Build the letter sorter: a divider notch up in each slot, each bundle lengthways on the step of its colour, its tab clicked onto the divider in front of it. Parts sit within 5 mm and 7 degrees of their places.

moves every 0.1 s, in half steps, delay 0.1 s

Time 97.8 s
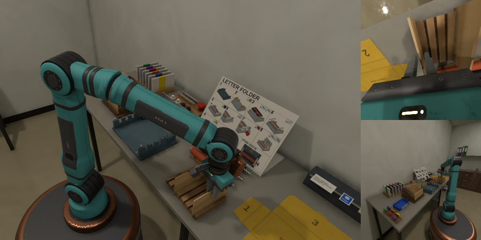C536 R544677385500600500441500581020

hold
R497498500500500500480
hold
hold
hold
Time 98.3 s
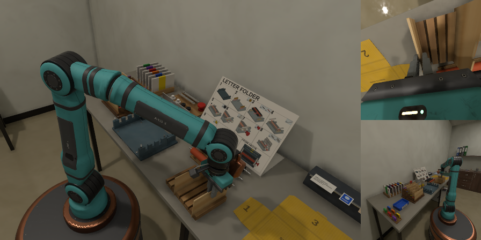C536 R544678385500600500441500581003

hold
hold
R498482499
R498462499
R498430499
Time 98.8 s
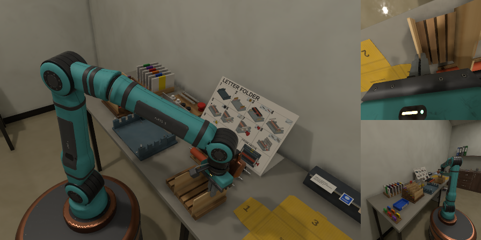C536 R544675385500600500441500581003

R497404500
R497380500
R496370505
R489374519
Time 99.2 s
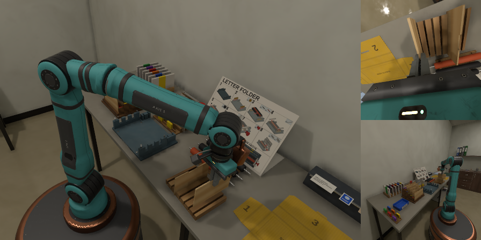C536 R544657385500600500441500581003

R477386538500504500500
R458412568500510500500
R445438594500516500500
R435464611500522500500
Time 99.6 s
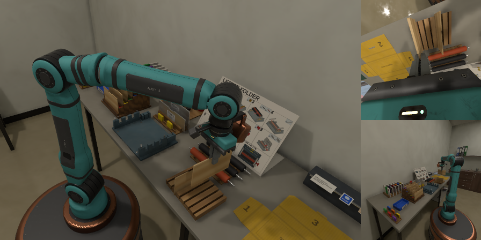C536 R538640395500600500445500584003

R433478617500526500500
R431486617502530501500
R431490617502532501500
R430492620503532499500
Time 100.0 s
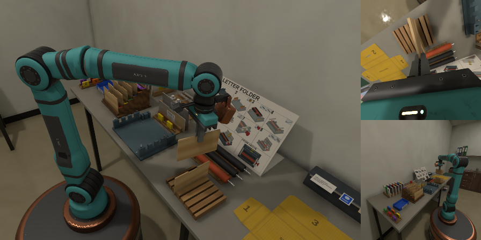C536 R527637416500600499461501592003

R431494620503532499500
R430494619503532499500
R431494619502532501500
R432494618502532501500
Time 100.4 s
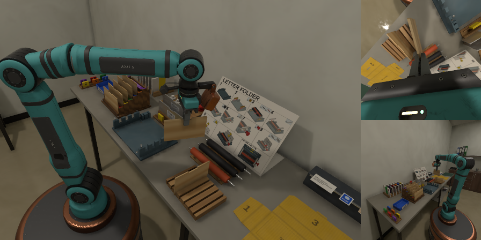C536 R515636437500600500479500598003

R432494620502532500500
R432494619502532500500
R432494619502532500500
R433494618502532500500
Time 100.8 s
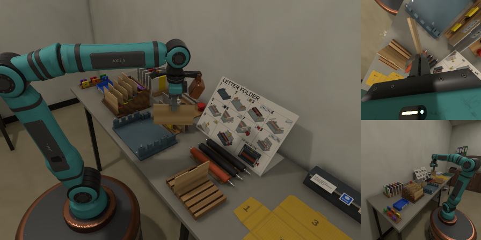C536 R503635458500600499499501600003

R433494619502532500500
R432494621502530502500
R432494620502530502500
R433494620502532502500
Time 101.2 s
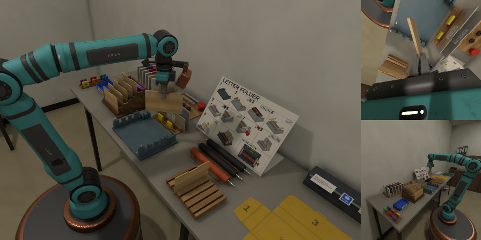C536 R491634479500600499518501598003

R432494620502532500500
R433494618502532500500
R432494619502532501500
R433494620501532502500
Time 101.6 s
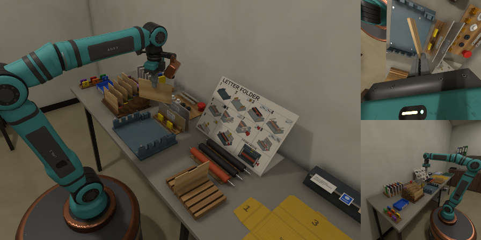C536 R479633500501600500537500593003

R432494622501532502500
R432494621501532502500
R432494621503532501500
R433494620503532501500
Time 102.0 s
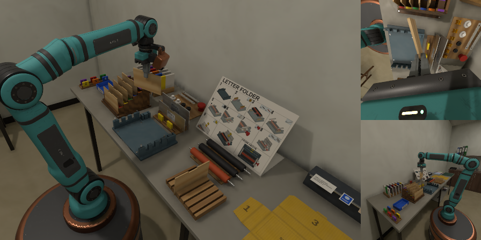C536 R468632522501600499554500584003

R432494620501530502500
R433496619501530502500
R433502622501530502500
R433512619501526502500
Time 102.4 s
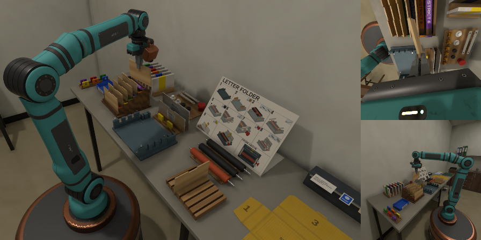C536 R456632543501600499569500572003

R437526613501522501500
R448546591501514501500
R462562566501508501500
R480558535502504501500
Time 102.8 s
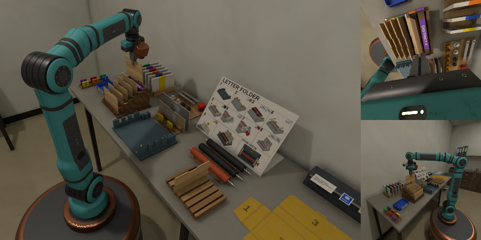C536 R446639560500600499576500565003

R494546513
R499524502
hold
hold
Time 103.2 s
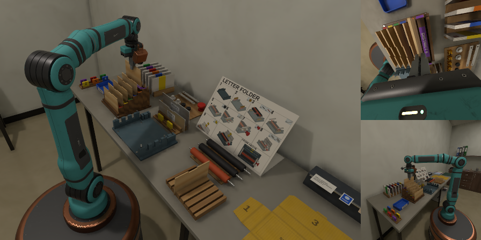C536 R445645562500600500577500564003

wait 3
R501498496
hold
hold
R503496497
hold
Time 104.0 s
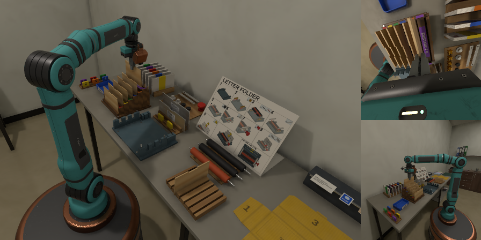C536 R445645562500600500577500564003

hold
R500498497
R500504497
R498512496
R498522496
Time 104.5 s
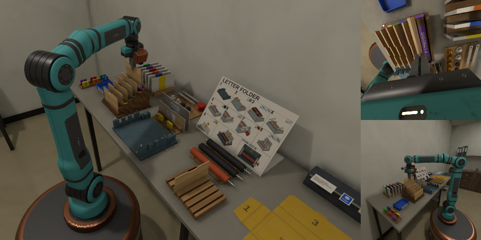C536 R446646562500600500577500564003

R498528499
R498530499
R500526500
R500522497
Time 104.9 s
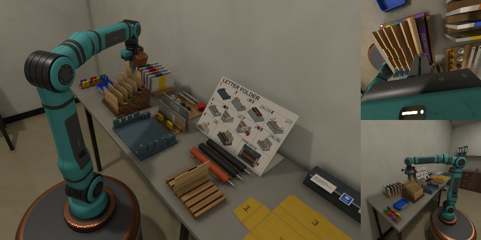C536 R446651562500600500577500564003

R501518498
R501520498
R501522498
R500522497
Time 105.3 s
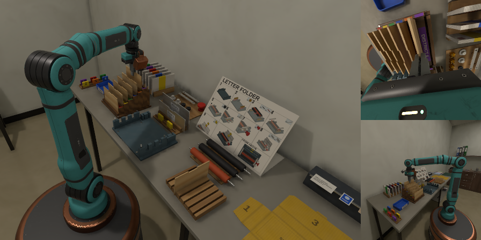C536 R446655562500600500577500564003

R500518497
R500512497
R500508497
hold
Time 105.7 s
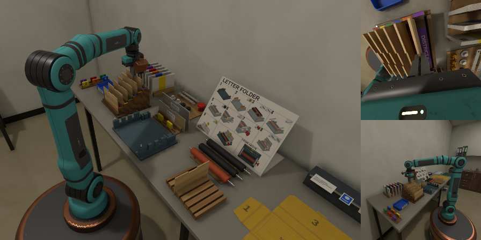C536 R446659562500600500577500564003

hold
hold
R500498497500500500510
R500498497500500500506
hold
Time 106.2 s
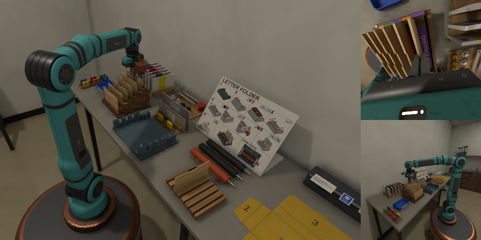C536 R446659562500600500577500564011

hold
R500488497
R498472499
R503448490
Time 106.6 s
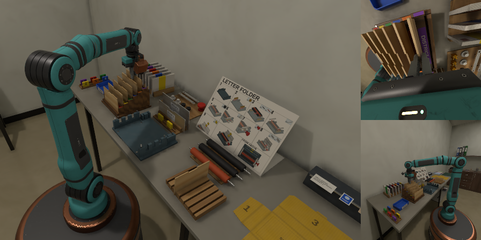C536 R446658562500600500577500564008

R511426478501498498500
R525422451501494498500
R543438421500490500500
R556462398500484500500
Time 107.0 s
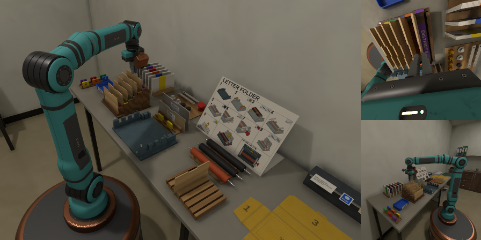C536 R448647557500600500575500566008

R563482384500478500500
R564494382500474500500
R565502381500472500500
R565506384500472500500
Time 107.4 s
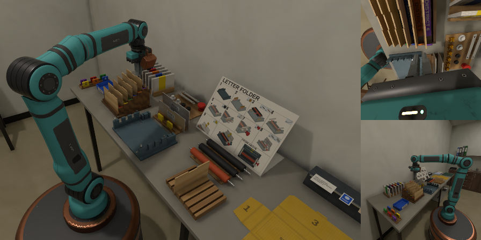C536 R459644537500600500566500575008

R564508383499470498500
R564508383499470498500
R564508382499470498500
R565508381499470498500
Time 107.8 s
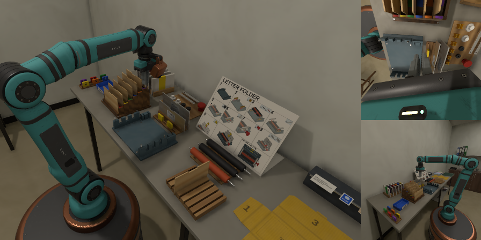C536 R471645517499600501551500586008

R565508383499470498500
R564508382499470498500
R563510382499470498500
R565508382499470496500
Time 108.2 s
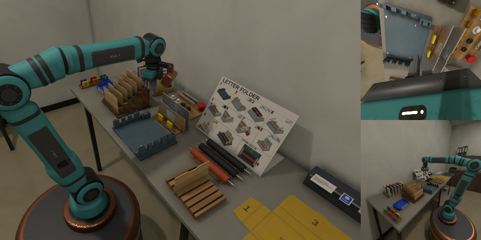C536 R482647496499600501535499594008

R565508382497470497500
R566508383498470499512
R566510381498472499500
R564510381498472498500
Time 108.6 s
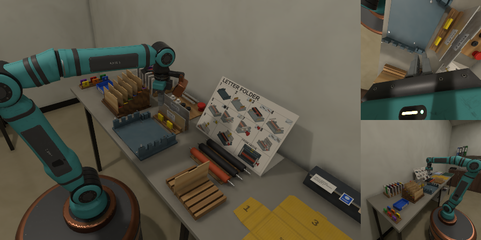C536 R494648476499600501517499599020

R563508381498470498500
R564508382498470498500
R567508382498470498500
R566508381498470498500
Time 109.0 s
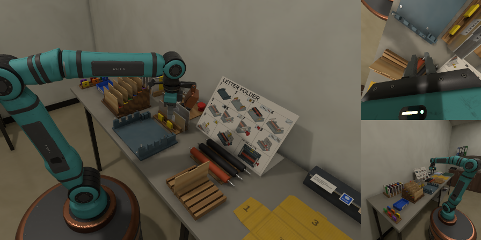C536 R505650455500600501499499600020

R565508382498470498500
R565508383498470500500
R565508383498470500500
R565510381498470500500
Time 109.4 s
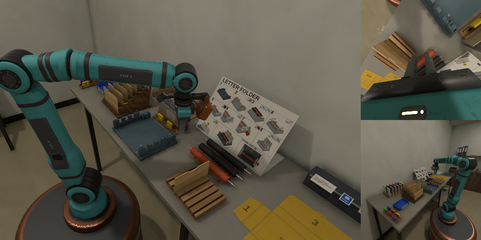C536 R517651435500600501481499598020

R565508381498470498500
R564508383498470499500
R566508382498470499500
R566510384498470499500
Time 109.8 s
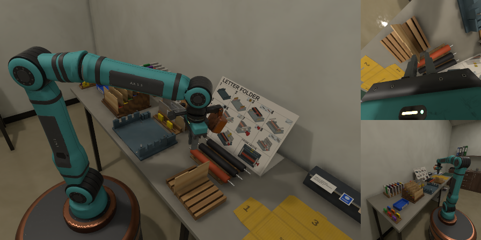C536 R528653414500600501463499593020

R567512383498470499500
R564518384498472499500
R563526386498476499500
R555538398500482500500
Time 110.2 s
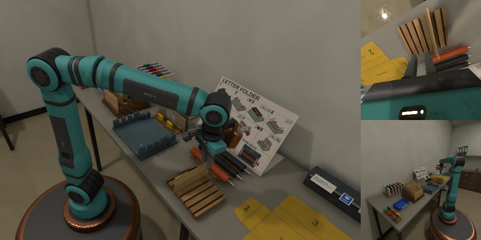C536 R539655396500600500449500586020

R543550418500488500500
R528552444
R514544470498496499500
R504528488
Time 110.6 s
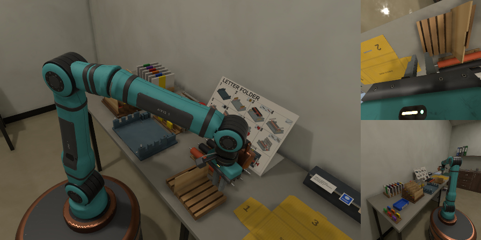C536 R548664380499600501442499581020

R500512497
R498502499
hold
hold
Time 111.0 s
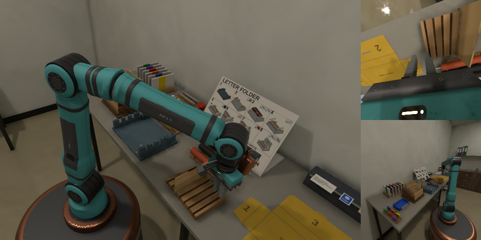C536 R548667379500600500441500581020

hold
hold
hold
R496496502
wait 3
R497498500
hold
R496496502
R496482502
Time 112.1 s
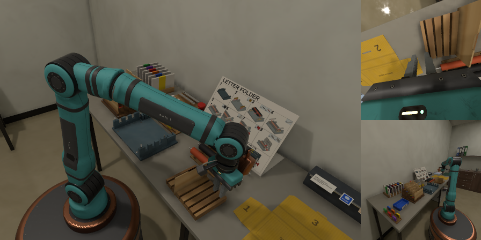C536 R548667379500600500441500581020

R491466509
R477446528
R459438552
R442448576
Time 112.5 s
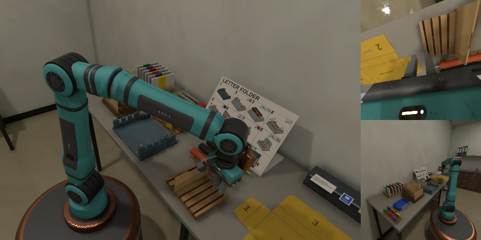C536 R546661382500600500441500581020

R429470590
R426496597
R428516596
R441538578
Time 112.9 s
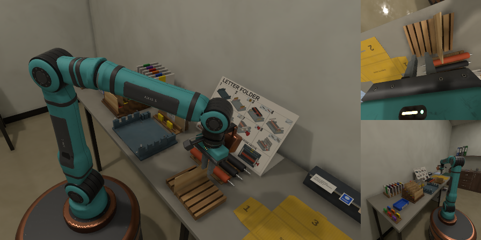C536 R535657398500600500441500581020

R456552557
R475550531
R487538515
R493518502
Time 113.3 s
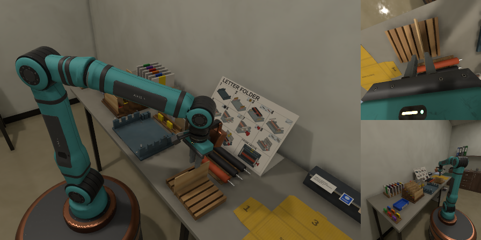C536 R528665407500600500441500581020

R497506500
hold
hold
R484498491
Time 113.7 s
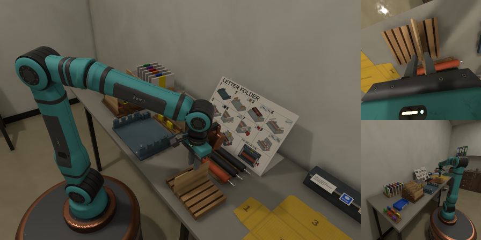C536 R527667408500600500441500581020

R471498482
R453500466
R442500457
R435504453500498500500
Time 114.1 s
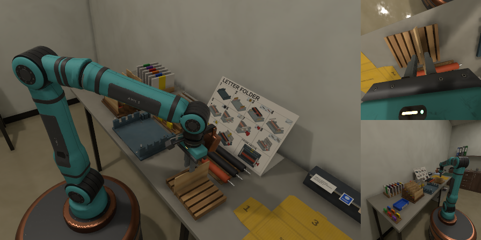C536 R521668403500600500441500581020

R436508456
R452526467
R472542481
R488548493
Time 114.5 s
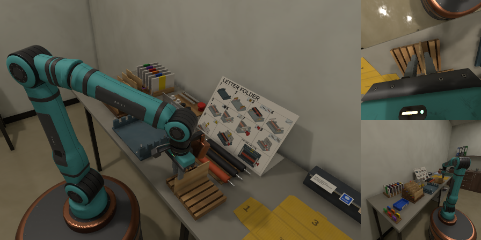C536 R512672397500600501440500580020

R495542496
R497524498
hold
hold
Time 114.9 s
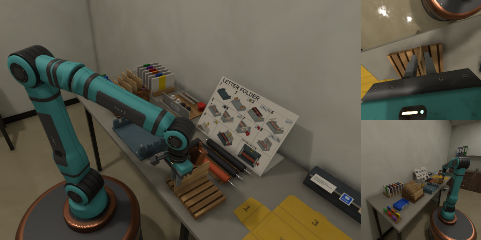C536 R512678396500600500440500580020

hold
R497498500500500500480
hold
hold
hold
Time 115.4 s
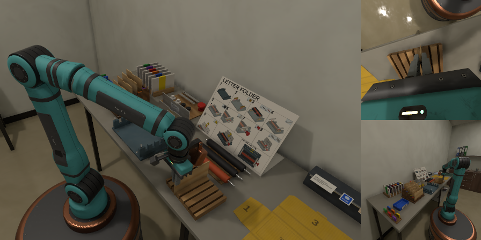C536 R512678396500600500440500580003

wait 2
R497482500
R497462500
R498430499
R498404499
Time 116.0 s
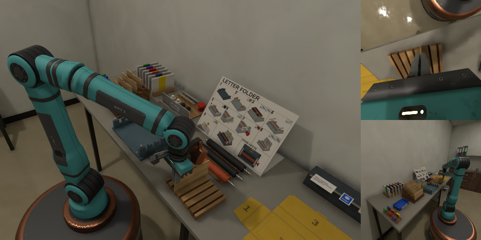C536 R512674396500600500440500580003

R498382499
R496372505
R487380530500504500500
R477396560500508500500
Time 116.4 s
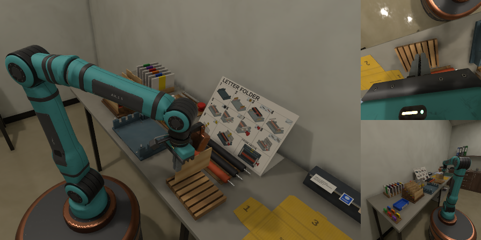C536 R512654396500600500440500580003

R464424593500516500500
R458446610500524500500
R454468621501530498500
R453478626501532498500
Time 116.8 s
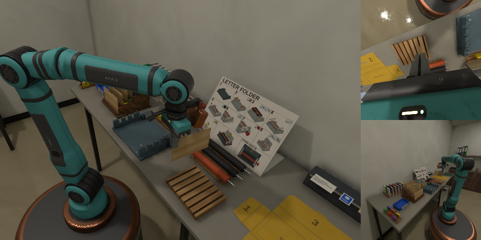C536 R506641412500600499449501586003

R452486629503534499500
R453488628502536501500
R452488627502536501500
R453488628502536501500
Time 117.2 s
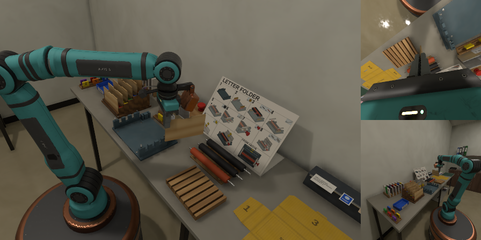C536 R498638435500600499469501595003

R453488628502536499500
R452490628504536499500
R452490629504536501500
R451490629502534500500
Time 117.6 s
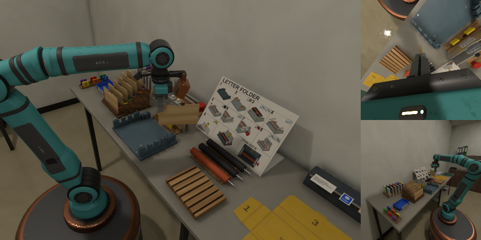C536 R490636458500600499490501599003

R454490629502534500500
R453490629502536500500
R454490629502536500500
R453490628502536502500
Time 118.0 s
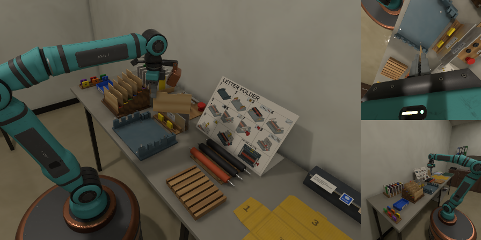C536 R482634481501600499512501599003

R454490630502536502500
R454488629502536502500
R453488630502536500500
R453490628502534499500
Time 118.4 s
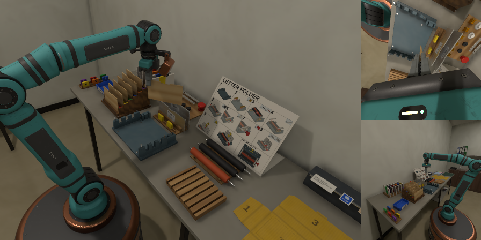C536 R474632503500600499533501594003

R453490629503534501500
R454490629503536501500
R454490631503536501500
R452490629501536502500
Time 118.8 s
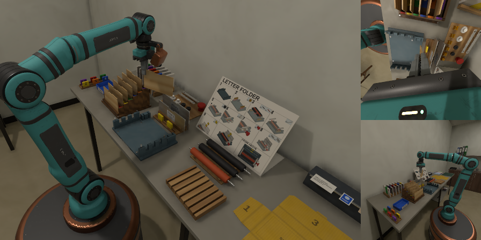C536 R466631526501600500552500585003

R453492629501534502500
R453496629501534502500
R453506629500530500500
R454520622500526500500
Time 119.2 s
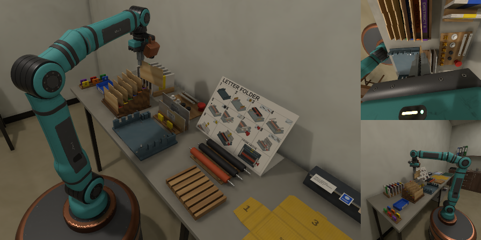C536 R458629549500600500569500572003

R465544600501518501500
R474560572501512501500
R487558536
R494544513
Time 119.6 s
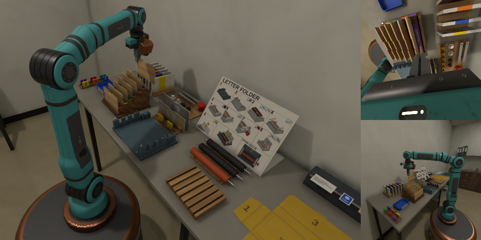C536 R451637566500600499577500564003

R499524502
hold
hold
hold
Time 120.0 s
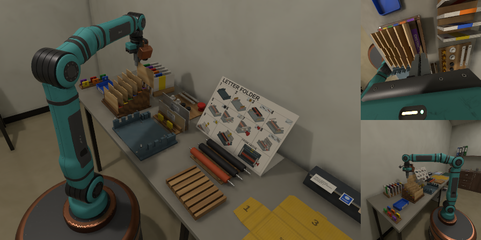C536 R451642567500600500577500564003

hold
hold
R501498496
R502498494
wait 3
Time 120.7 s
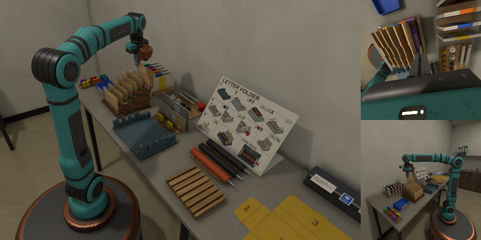C536 R451642567500600500577500564003

R492498506
R482498519
R466500537
R456500549
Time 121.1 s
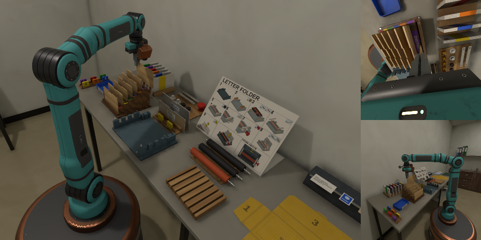C536 R449642570500600500577500564003

R451502556
R454504552
R464506540
R475504526
